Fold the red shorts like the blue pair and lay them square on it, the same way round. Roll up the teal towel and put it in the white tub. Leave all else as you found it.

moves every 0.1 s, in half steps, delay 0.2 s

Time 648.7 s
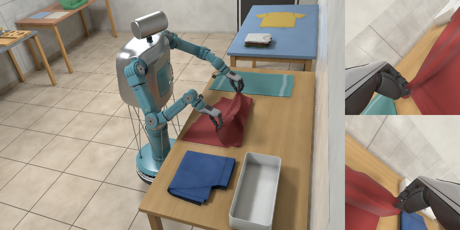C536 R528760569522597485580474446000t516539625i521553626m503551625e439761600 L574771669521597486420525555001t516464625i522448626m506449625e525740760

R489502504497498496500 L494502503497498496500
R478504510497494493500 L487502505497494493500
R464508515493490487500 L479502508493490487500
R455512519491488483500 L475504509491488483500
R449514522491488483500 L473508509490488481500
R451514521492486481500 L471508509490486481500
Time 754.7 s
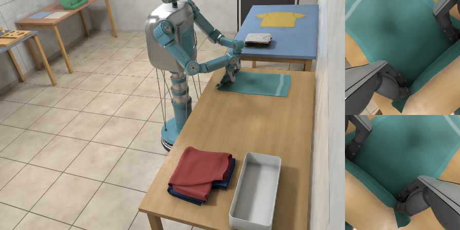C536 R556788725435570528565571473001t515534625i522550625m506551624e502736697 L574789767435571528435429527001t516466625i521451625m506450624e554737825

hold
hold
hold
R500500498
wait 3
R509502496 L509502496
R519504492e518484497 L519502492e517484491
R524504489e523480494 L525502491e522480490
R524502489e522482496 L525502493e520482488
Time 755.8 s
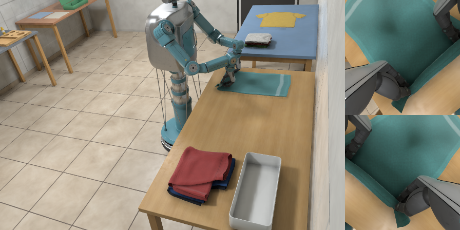C536 R556789724435571528565571473001t514534625i521550625m506551624e502736697 L575789767435571528435429527001t516466625i521451625m506450624e554737824

R515502493e512490498 L515502495e511490492
hold
hold
hold
hold
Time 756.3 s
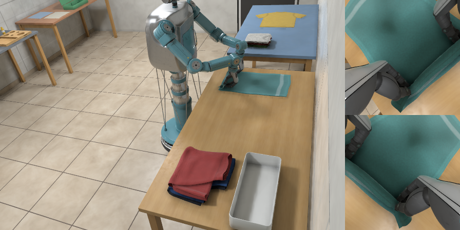C536 R561789722435570528565571473001t514534625i521550625m506551624e506733697 L579789765435571528435429527001t516466625i521451625m506450624e558734822

R502496500497500496500t504531487i498482492m499495497 L502498500497500496500t503468486i498518491m499505497
R504494499497500493500t502510496i500503499m499511501e495496487 L504496499497500493500t500490496i500494501m498489501e505498513
R506494497496500491500t501484500i500523501m499527502e494494481 L506494499496500491500t499518500i500473501m498474502e507496515
R507494497496500489500t501473500i500534500m500530501 L506492499496500491500t499527499i500465500m499471501
R506494497496500491500t501468500i499532498m500525500 L506494497496500491500t499531500i500469498m500477500
R504496499496500491500t500482499i500519498m500522499 L506496497496500491500t500516499m500477499
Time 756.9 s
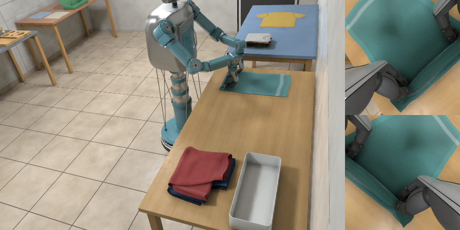C536 R562788722438574526568567471008t515535624i521556626m504561625e505732694 L580789765438574526432433529008t516464624i521443627m504440625e559733824

R506500497496500491500t500495499i500514499m500518499 L507500497496500491500i500486499m500481499
R506500497496500491500i500511500m499515499 L506500499496500491500i500488499m500483499
R500496498495500487500 L500496502495500487500i500490499
R494492501492500481500i500508500m499509501 L494492503492500481500
R493488503492500477500m500505501 L493488503490500478500i500496500
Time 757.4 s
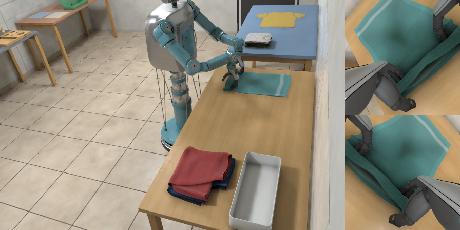C536 R563786721445580523574560469062t515507624i521584625m504586624e503733692 L581787764445580523426440531062t515492624i521416625m504415624e559734827

R491486504492500477500i500501500m500500501e472506479 L491486504490500478500i500501501m500499501
R491486504492500477500i500495501m500493501 L491486504492500477500i500505501m500507501
R491486504490500478500i500494501m500491501 L490488502492500477500i500506501m500509501
R489492506490500478500i500495500e467516496 L489492504490500478500i500505501m500508501
R487498507492500479500i500497500m500496500e465518498 L487496507492500479500
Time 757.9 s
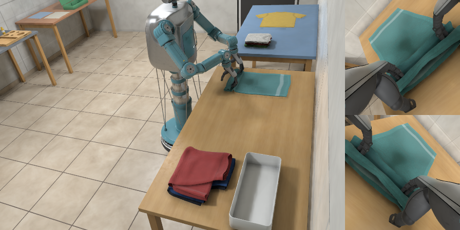C536 R562784722463591516584540465069t515508624i521591625m504593625e495735687 L581784765463592516416460535070t515493624i521410625m504406624e555737836

R487500505492500479500 L485500507492500479500
R487500505492500477500 L487500505492500479500m500501500
R485500505492500477500 L485500505490500478500
R485500507492500479500 L485500507492500477500
R485500507490500479500 L485500507492500479500
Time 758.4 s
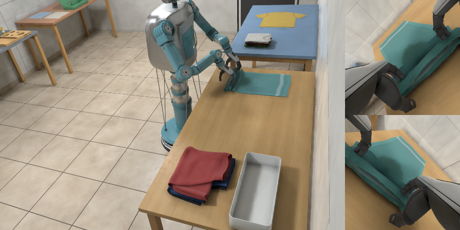C536 R560783723483598507591519462063t515508624i521586625m504586625e486739686 L578783766482598508410481538063t515492624i521415626m504414625e551740843

R487500507490500479500 L487500505492500481500
R491500504495500487500 L492500501493500487500
L496500501
hold
hold
